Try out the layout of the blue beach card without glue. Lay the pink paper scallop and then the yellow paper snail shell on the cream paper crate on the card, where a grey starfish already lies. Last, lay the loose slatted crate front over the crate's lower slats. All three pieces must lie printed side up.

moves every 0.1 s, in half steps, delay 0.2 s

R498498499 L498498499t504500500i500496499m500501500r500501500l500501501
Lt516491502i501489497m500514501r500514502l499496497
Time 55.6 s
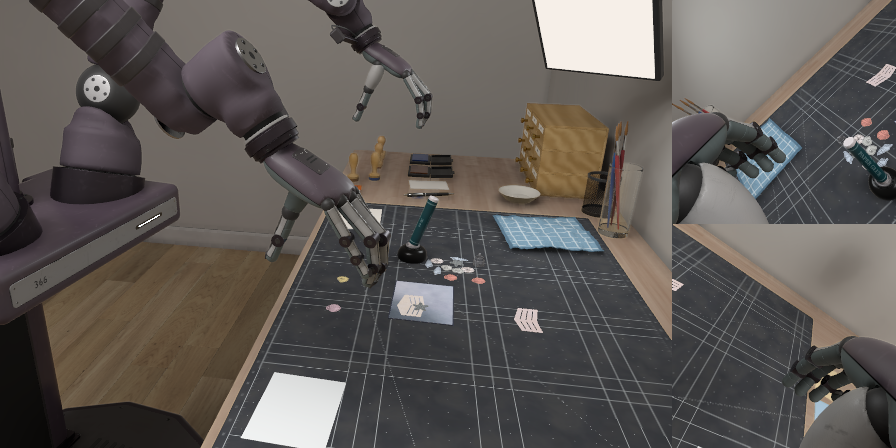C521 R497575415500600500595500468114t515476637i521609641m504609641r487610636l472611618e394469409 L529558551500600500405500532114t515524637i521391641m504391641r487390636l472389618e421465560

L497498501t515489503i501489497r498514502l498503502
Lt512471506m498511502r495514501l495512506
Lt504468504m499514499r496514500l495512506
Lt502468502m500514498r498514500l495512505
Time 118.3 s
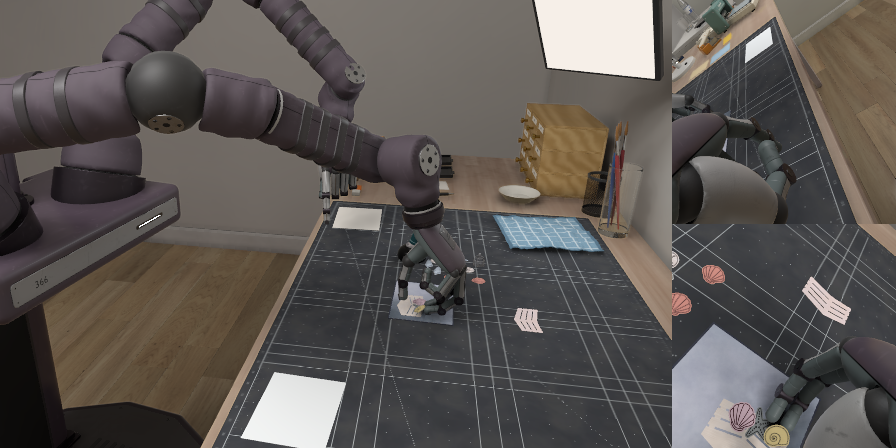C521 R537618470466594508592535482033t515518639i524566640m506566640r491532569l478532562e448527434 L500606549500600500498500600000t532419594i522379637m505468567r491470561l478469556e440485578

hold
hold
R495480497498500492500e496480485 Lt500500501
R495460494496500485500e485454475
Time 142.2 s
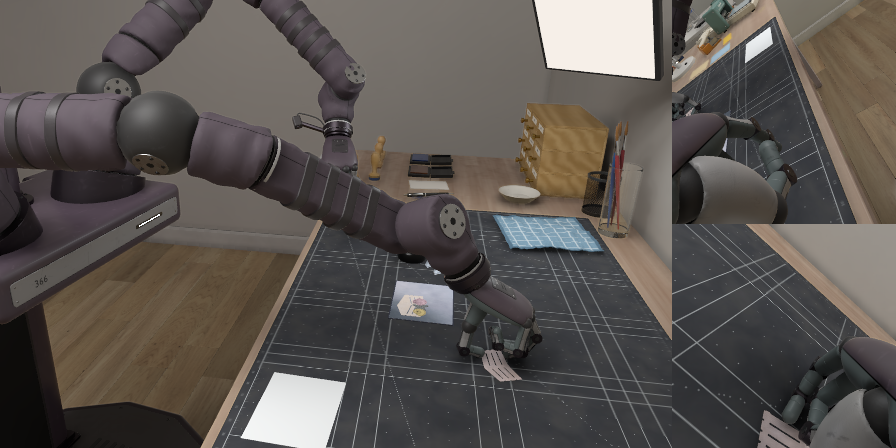C521 R562625437500600500600500496013t515520621i516562622m507535577r491532568l478532561e448538423 L500606549500600500498500600000t532419594i522379637m505468567r491470561l478469556e440485578

hold
Lt500500502
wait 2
R497498498e501508496
Re501508496
R497496498
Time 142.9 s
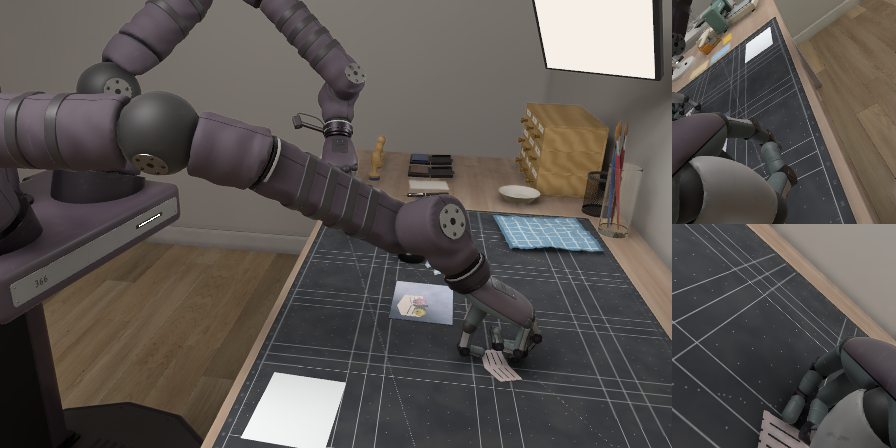C521 R562625437500600500600500496013t515521621i516562622m507535577r491532568l478532561e448538423 L500606549500600500498500600000t532419598i522379637m505468567r491470561l478469556e440485578

R497494498
R497490498
R497486501i500499500 Lt500500499
R497482501
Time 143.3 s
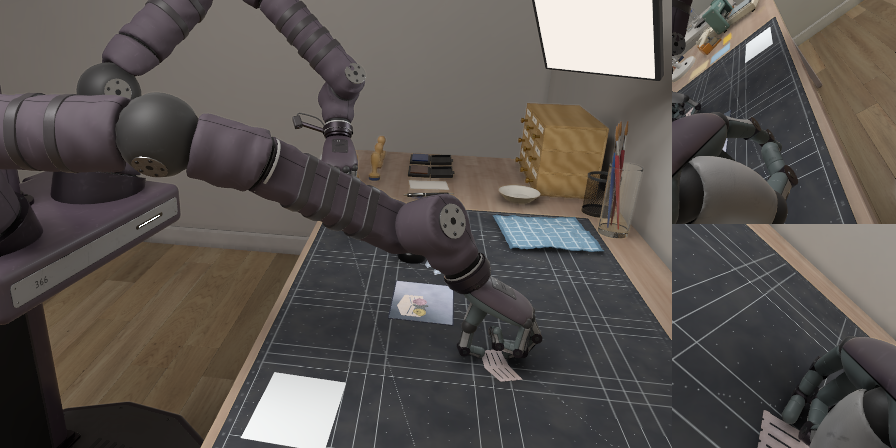C521 R562625436500600500600500496013t516521622i516562622m507535577r491532568l478532561e448538423 L500606549500600500498500600000t532419598i522379637m505468567r491470561l478469556e440485578

R497478501
Rt500501500 Lt500500499
hold
Lt500500499
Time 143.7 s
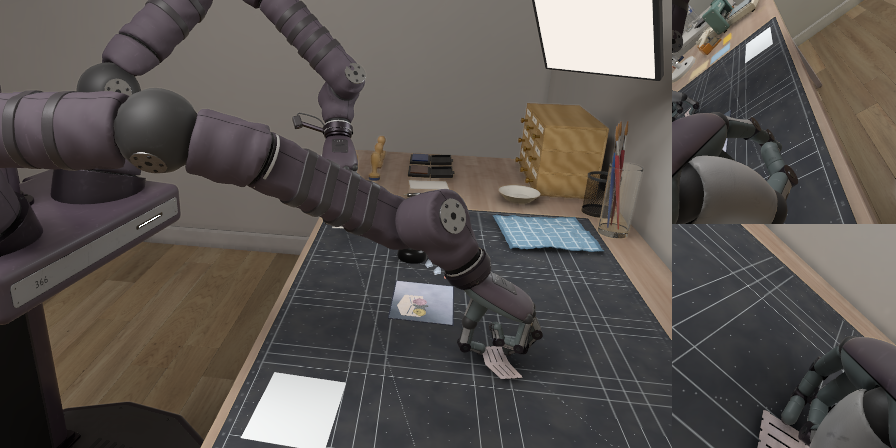C521 R562623437500600500600500496012t516521622i516561622m507535577r491532568l478532561e448536422 L500606549500600500498500600000t532419597i522379637m505468567r491470561l478469556e440485578

Ri500499500
Lt500500499
hold
Rt500501500 Lt500500499
hold
Lt500500499
Ri500499500
Lt500500499
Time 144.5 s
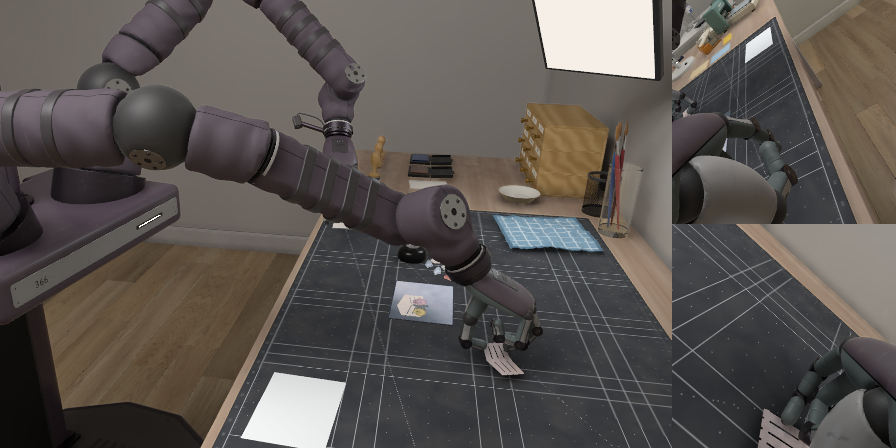C521 R562622436500600500600500496010t516523622i516560622m507535577r491532568l478532561e448536422 L500606549500600500498500600000t532419595i522379637m505468567r491470561l478469556e440485578

hold
Lt500500502
Lt501499503
Rt500501500
Lt500499502
hold
